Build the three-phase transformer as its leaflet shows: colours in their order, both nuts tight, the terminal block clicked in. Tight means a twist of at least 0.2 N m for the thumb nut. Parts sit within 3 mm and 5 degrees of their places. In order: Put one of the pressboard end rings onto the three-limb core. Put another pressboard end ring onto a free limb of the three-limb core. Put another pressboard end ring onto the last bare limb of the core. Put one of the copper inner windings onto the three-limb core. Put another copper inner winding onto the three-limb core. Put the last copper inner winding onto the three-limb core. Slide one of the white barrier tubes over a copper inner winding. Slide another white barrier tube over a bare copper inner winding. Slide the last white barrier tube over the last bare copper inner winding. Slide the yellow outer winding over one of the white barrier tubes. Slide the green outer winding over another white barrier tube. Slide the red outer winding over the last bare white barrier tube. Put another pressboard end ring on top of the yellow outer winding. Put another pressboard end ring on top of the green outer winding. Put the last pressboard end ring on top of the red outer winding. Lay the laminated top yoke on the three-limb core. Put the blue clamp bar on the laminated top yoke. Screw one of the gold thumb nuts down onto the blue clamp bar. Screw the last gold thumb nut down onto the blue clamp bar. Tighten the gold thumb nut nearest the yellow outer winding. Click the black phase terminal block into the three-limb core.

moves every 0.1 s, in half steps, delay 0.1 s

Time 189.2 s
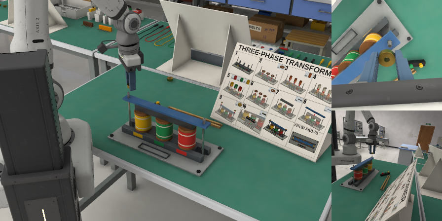C533 R468666546500600500459500591027e420542502

R494516502
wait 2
R500500500
hold
R500502500
R500502502
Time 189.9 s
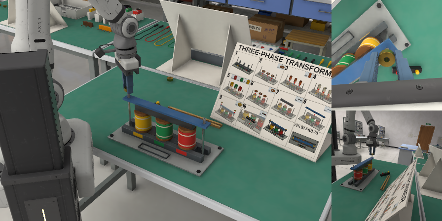C533 R467668546500600500458500591027e421542503

R500506502
R500508500
R500512500
R500512500
R500512500
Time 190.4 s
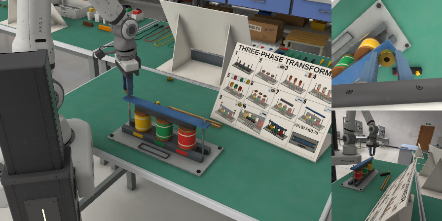C533 R467670546500600500458500591027e423542505

R500510500
R500512500
R500512500
R500508500
R500500500
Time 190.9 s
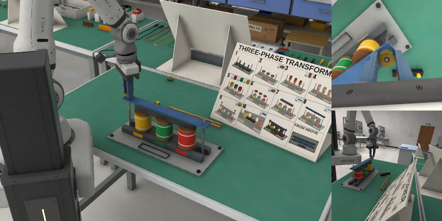C533 R467673546500600500458500591027e424543506

hold
hold
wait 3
R500500500500548500500
R500500500500596500500
R500500500500624500500
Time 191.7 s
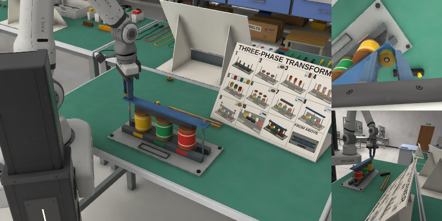C533 R467673546500600500477500597027e424543506

R500500500500626500500
R500500500500626500500
R500500500500624500500
R500500500500626500500
R502500500500626500500
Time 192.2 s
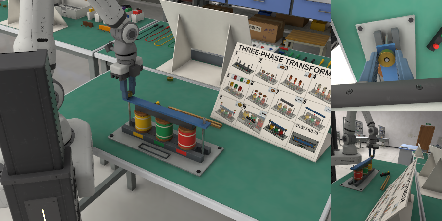C533 R467673546500600500576500565027e424543506

R502500500500626500500
R502500500500626500500
R502500500500626500500
R502500500500626500500
R502500500500626500500
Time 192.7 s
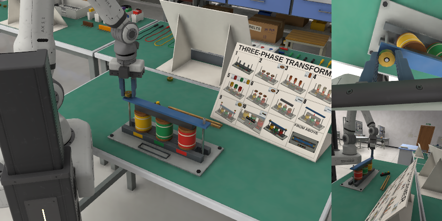C533 R467673546500600500592500462027e424543506

R502500500500626500500
R502500500500626500500
R502500500500626500500
R502500500500626500500
R502500500500626500500
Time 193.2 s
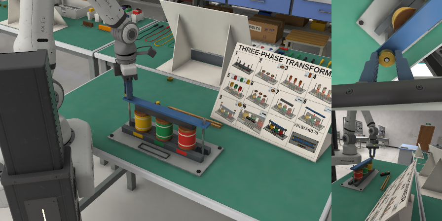C533 R467673546500600500497500400027e425543506

R502500498500626500500
R502500498500626500500
R500500498500626500500
R500500498500626500500
R500500498500626500500
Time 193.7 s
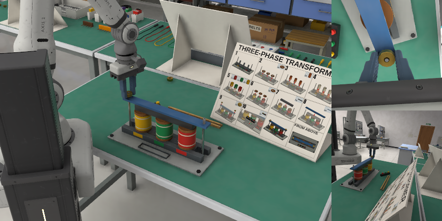C533 R467673546500600500410500457027e424543506

R500500500500626500500
R500500500500626500500
R500500500500618500500
R500500500500578500500
R500500500500532500500
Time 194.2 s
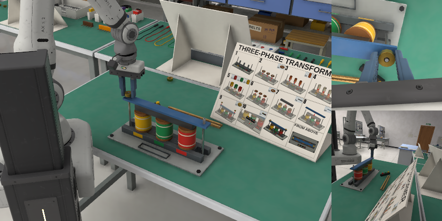C533 R467673546500600500412500548027e424543506

R500500500500506500500
hold
hold
R500500500500500500515
R500500500500500500508
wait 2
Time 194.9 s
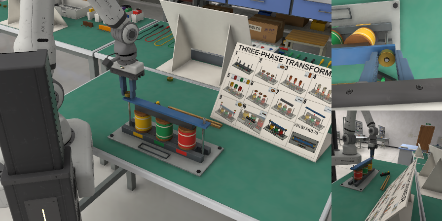C533 R467673546500600500416500554035e424543506

R500500500500474500500
R500500500500428500500
R500500500500390500500
R500500500500374500500
R500500500500372500500
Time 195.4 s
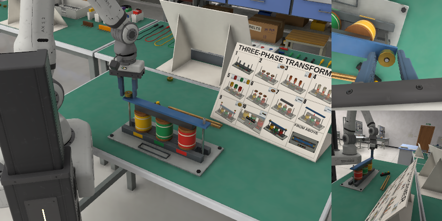C533 R467673546500600500400500492035e425543506

R500500500500374500500
R500500500500374500500
R500500500500374500500
R500500500500372500500
R500500500500372500500
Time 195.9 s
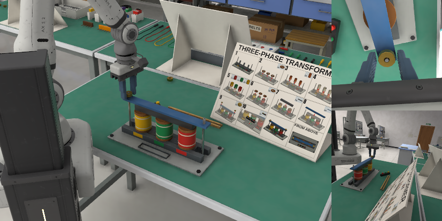C533 R467674546500600501463500407035e425543506

R500500500500374500500
R500500500500374500500
R500500500500374500500
R500500500500372500500
R502500500500372500500
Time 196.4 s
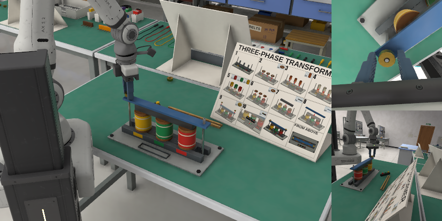C533 R467674546500600501566501425035e425543506

R502500500500374500500
R500498500500374498500
R498498500500374498500
R498500500500372500500
R500500500498374500500
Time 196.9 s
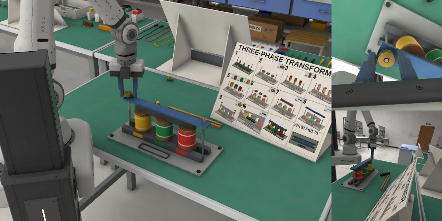C533 R467673546500600501599500515035e425543506

R502500500500374500500
R500500500500374500500
R500500498500372500500
R500500500500372500500
R500500500500374500500
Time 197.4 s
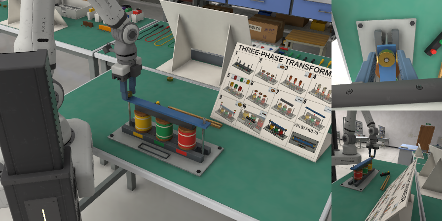C533 R467674546500600500530500595035e425543506

R500500500500374500500
R500500500500400500482
R500498500500446500500
hold
R500500500
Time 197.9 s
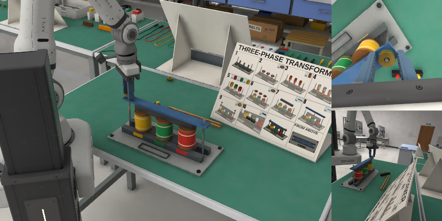C533 R467673546500600500454500589029e425543506

hold
hold
R500500500500526500500
R500500500500574500500
R500500500500612500500
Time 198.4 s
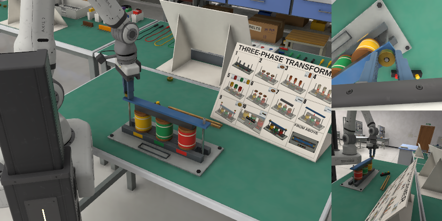C533 R467673546500600500465500594027e425543506

R500500500500626500500
R500500500500626500500
R500500500500626498500
R500500500500626498500
R500500500500628500500
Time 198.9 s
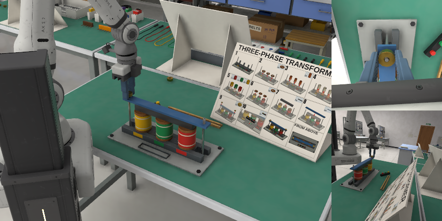C533 R467673546500600500566500575027e425543506

R500500500502628500500
R500500500500626500500
R500500500500626500500
R500500500500628500500
R502500500500628500500
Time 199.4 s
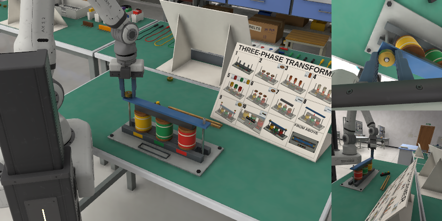C533 R467674546500600500597500474027e425543506

R502500500500626500500
R502500500500626500500
R502500500500628500500
R502500500500628500500
R502500500500626498500
